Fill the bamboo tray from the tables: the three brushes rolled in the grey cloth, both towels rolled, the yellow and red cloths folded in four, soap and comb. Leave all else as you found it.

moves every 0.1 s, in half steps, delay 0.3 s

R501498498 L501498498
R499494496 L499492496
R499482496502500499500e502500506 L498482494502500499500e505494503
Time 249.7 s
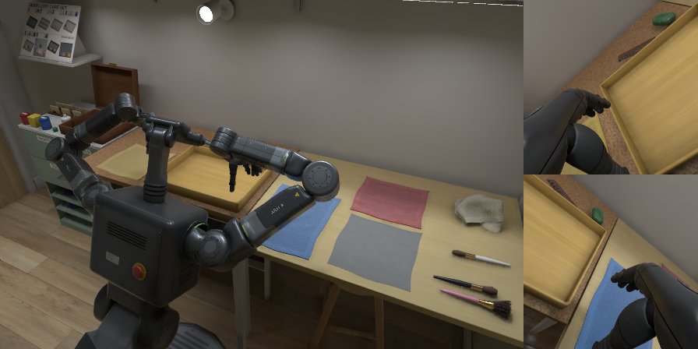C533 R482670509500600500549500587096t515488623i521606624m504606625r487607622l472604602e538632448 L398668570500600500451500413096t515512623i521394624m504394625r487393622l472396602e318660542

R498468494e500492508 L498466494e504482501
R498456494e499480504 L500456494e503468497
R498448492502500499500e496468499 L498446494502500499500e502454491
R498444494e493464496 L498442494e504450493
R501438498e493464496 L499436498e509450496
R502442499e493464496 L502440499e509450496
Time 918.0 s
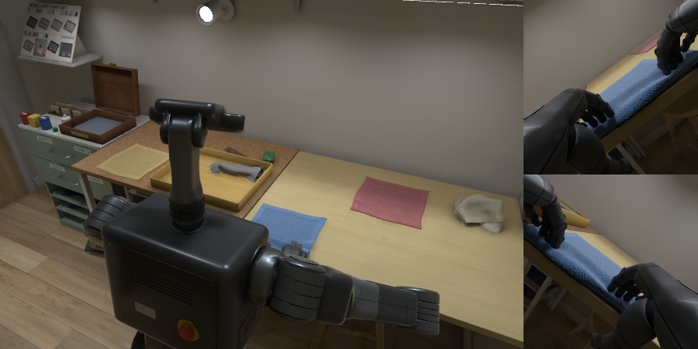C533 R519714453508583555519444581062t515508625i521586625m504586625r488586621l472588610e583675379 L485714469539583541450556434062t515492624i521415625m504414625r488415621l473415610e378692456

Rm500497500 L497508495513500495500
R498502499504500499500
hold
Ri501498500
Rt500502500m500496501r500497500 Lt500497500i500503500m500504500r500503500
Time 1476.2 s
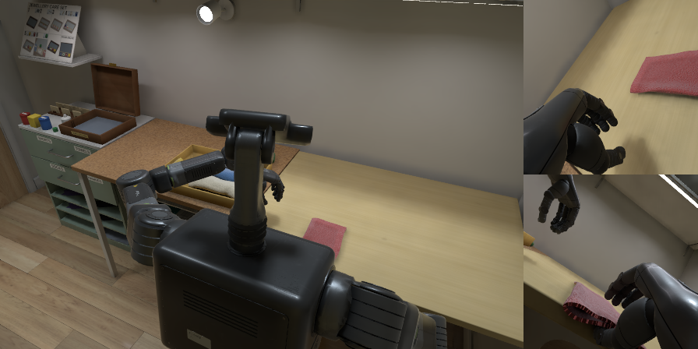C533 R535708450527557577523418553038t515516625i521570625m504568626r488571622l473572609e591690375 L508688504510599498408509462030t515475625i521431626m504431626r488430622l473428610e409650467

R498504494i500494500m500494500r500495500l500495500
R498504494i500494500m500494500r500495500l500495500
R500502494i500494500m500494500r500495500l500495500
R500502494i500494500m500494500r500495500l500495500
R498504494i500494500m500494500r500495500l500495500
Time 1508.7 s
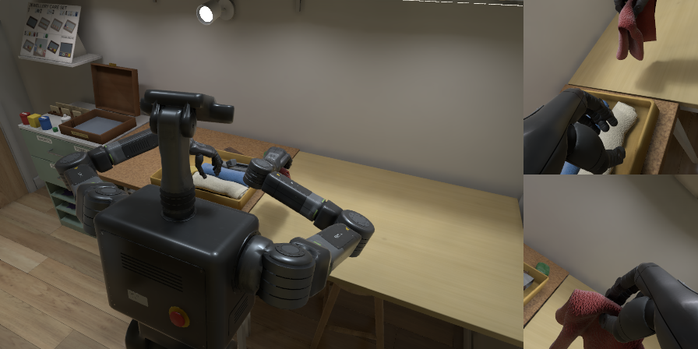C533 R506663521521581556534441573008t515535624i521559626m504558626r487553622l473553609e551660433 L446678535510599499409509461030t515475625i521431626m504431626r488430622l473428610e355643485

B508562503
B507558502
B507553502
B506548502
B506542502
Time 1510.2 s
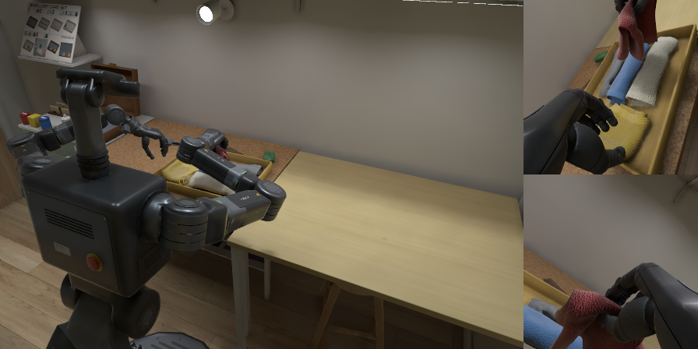C533 R455663556519581556534441573008t515535624i521559626m504558626r487553622l473553609e500660469 L395677569510600499409509459030t515475625i521431626m504431626r488430622l473428610e303643519

B535554502
B535553502
B532548502
B527540501
B520531501
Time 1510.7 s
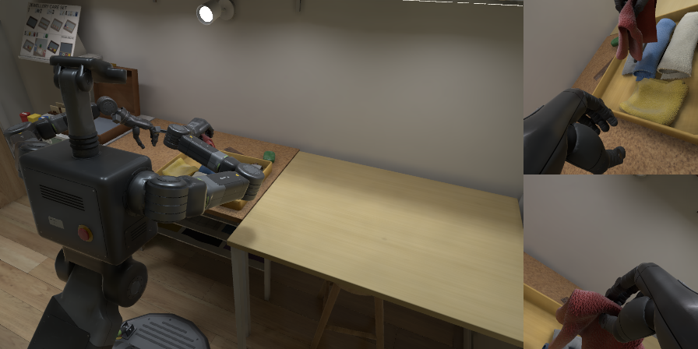C533 R436663584519581556533441574008t515535624i521559626m504558626r487553622l473553609e483660496 L376678597511599499410509458030t515475625i521431626m504431626r488430622l473428610e286643544

B513519501
L502494493 B505508501
hold
hold
hold
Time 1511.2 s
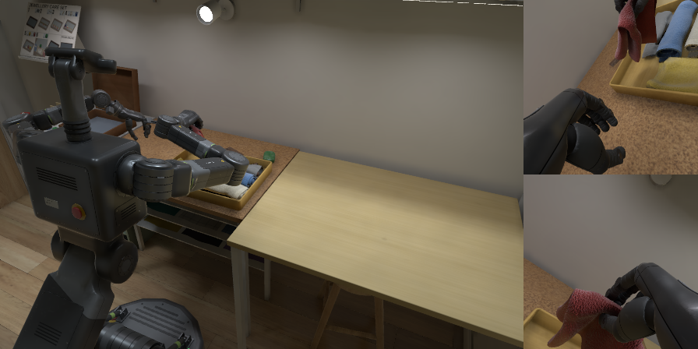C533 R426663598519581556532441574008t515535624i521559626m504558626r487553622l473553609e475660510 L366678611511599499410509458030t515475625i521431626m504431626r488430622l473428610e277643557

hold
hold
hold
hold
hold
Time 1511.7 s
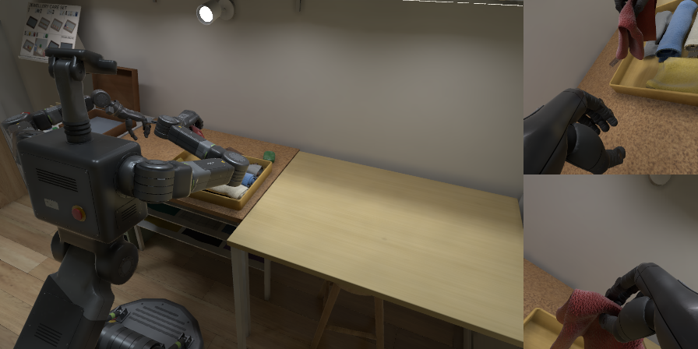C533 R427663598518581556533441574008t515535624i521559626m504558626r487553622l473553609e475660510 L367678610510599499410509458030t515475625i521431626m504431626r488430622l473428610e277643557

hold
hold
hold
hold
hold
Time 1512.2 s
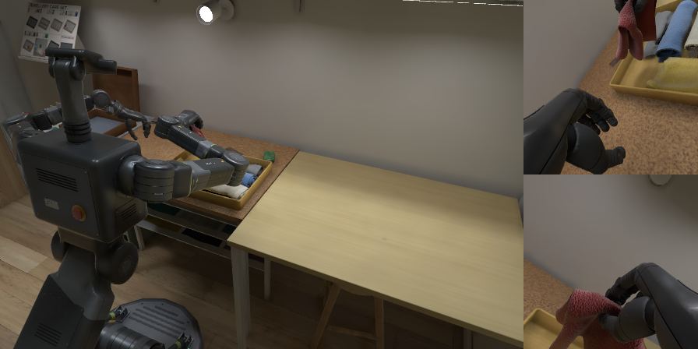C533 R427663598518581556533441574008t515535624i521559626m504558626r487553622l473553609e475660510 L367678610510599499410509458030t515475625i521431626m504431626r488430622l473428610e277643557

hold
hold
hold
hold
hold
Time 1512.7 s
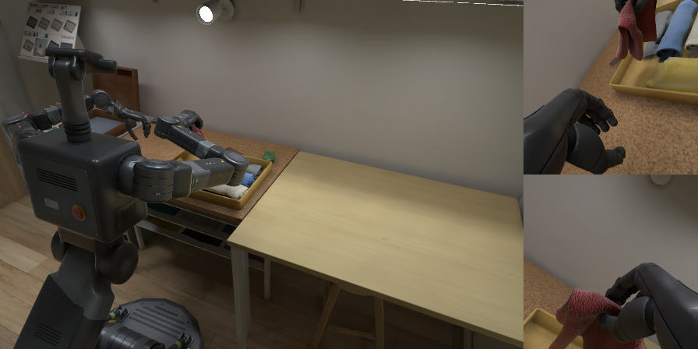C533 R427663598518581556533441574008t515535624i521559626m504558626r487553622l473553609e474660510 L367678610510599499410509458030t515475625i521431626m504431626r488430622l473428610e277643557

hold
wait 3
R505498513
R508498529498500501500
R510498539496502501500
R508498539496502501500
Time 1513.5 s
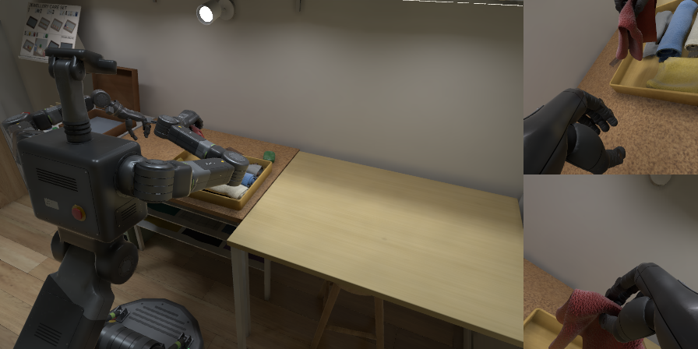C533 R427663598518581556533441574008t515535624i521559626m504558626r487553622l473553609e474660510 L367678610510599499410509458030t515475625i521431626m504431626r488430622l473428610e277643557

R510500539
R510498539498500501500
R510498539496500501500e485484514
R510496539e484482517
R508498539498502501500e482484517
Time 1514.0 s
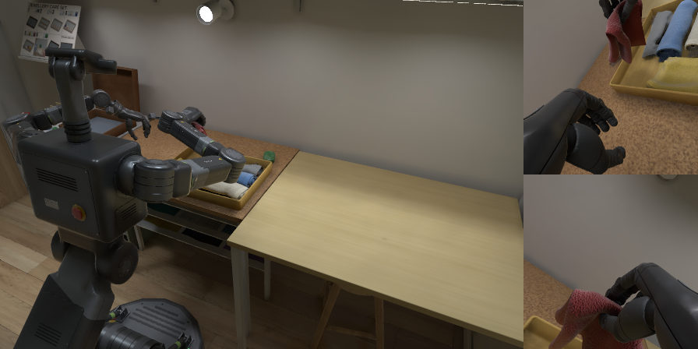C533 R429664608519582554533443575008t515535624i521559626m504558625r487553622l473553609e471658514 L367678610510599499410509458030t515475625i521431626m504431626r488430622l473428610e277643557

R510500539498502501500
R510498539496500501500
R510498537
R510502530
R508504523
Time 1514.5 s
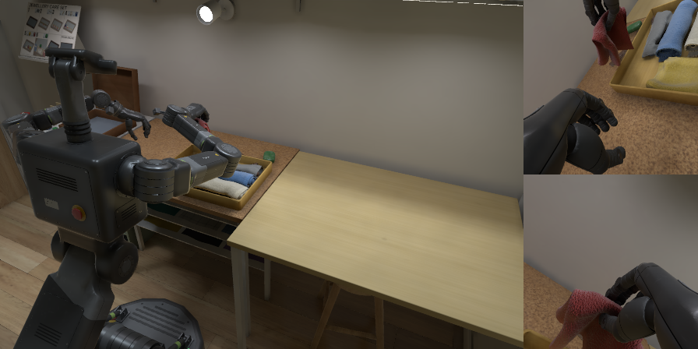C533 R431664618519584551534446577008t515535624i521559626m504558625r487552622l473553609e467654518 L367678610510599499410509458030t515475625i521431626m504431626r488430622l473428610e277643557

R511506518
R509506518
R509508518
R509508518
R509508518
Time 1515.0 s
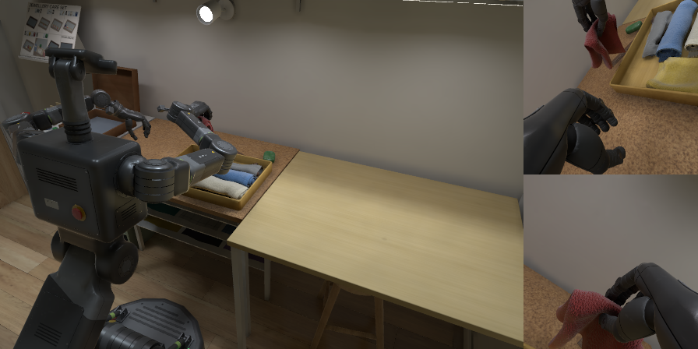C533 R433665625518585550534447578008t515535624i521559626m504558625r487552622l473553609e464653519 L367678610510599499410509458030t515475625i521431626m504431626r488430622l473428610e277643557

R511508518
R509506518
R509506518
R509506518
R508508516
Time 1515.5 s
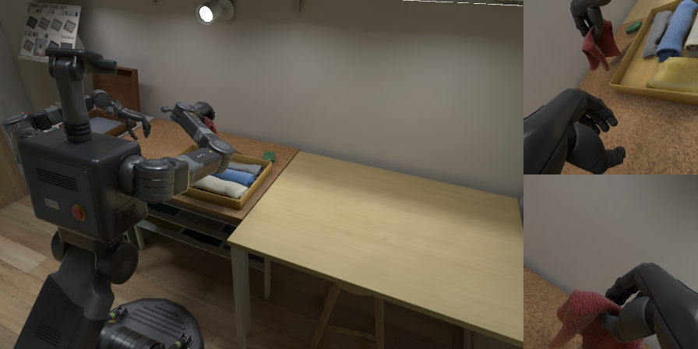C533 R436668630518585550534447578008t515535624i521559626m504558625r487552622l473553609e461653520 L367678610510599499410509458030t515475625i521431626m504431626r488430622l473428610e277643557

R506510509
R502512499e495500503
R500514494e500502500
R498512492
R498514492
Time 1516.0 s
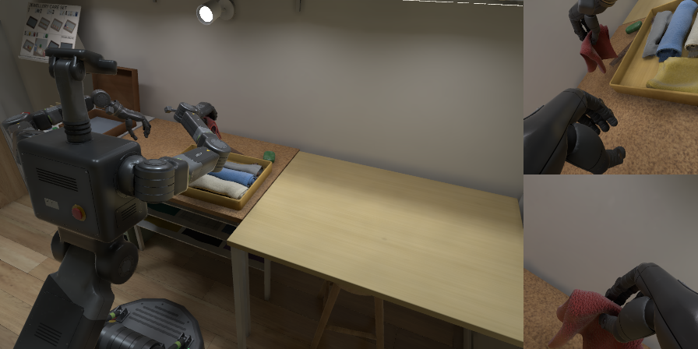C533 R437670635518585550534447577008t515535624i521559626m504558625r487552622l473553609e458653522 L367678610510599499410509458030t515475625i521431626m504431626r488430622l473428610e277643557

R498514492
R500514492
R500514492
R500514492
R498512492
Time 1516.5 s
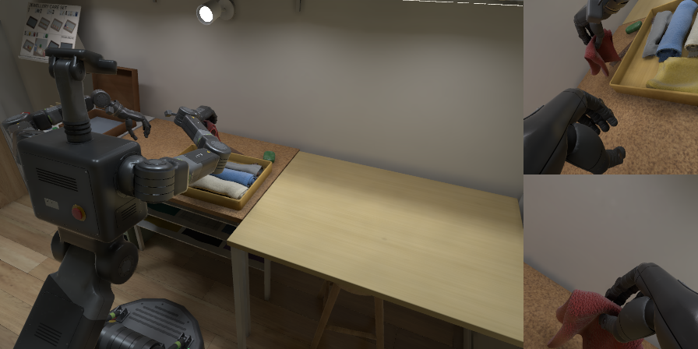C533 R437675634518585550534447577008t515535624i521559626m504558625r487552622l473553609e459655521 L367678610510599499410509458030t515475625i521431626m504431626r488430622l473428610e277643557

R495512489
R494510485
R495510483
R496508485
R496508485
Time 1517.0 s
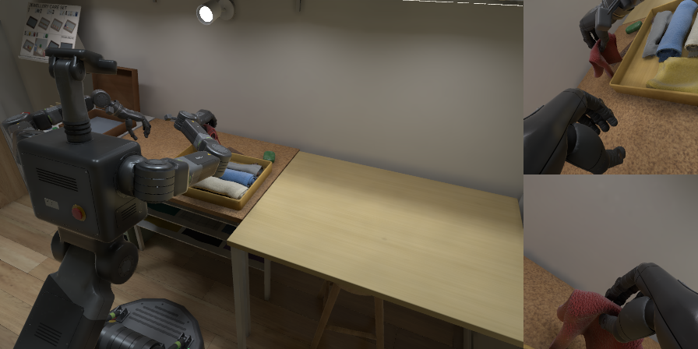C533 R436679632518585550534447577008t515535624i521559626m504558625r487552622l473553609e459658520 L367678610510599499410509458030t515475625i521431626m504431626r488430622l473428610e277643557

R495508483
R495510483
R494510483
R494510483
R494510483
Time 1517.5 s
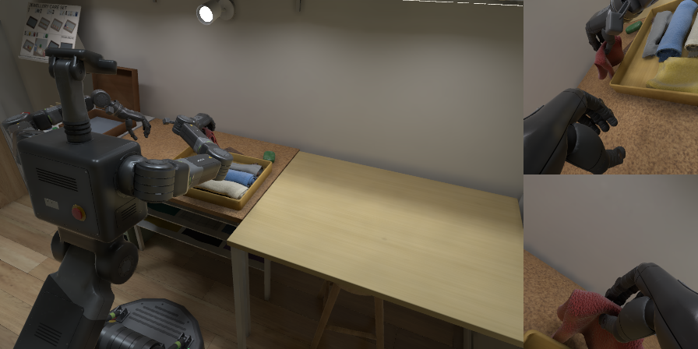C533 R435681629518585550534447577008t515535624i521559626m504558625r487552622l473553609e461660518 L367678610510599499410509458030t515475625i521431626m504431626r488430622l473428610e277643557

R494510483
R494508483
R495508483e503502497
R495510483
R495510483
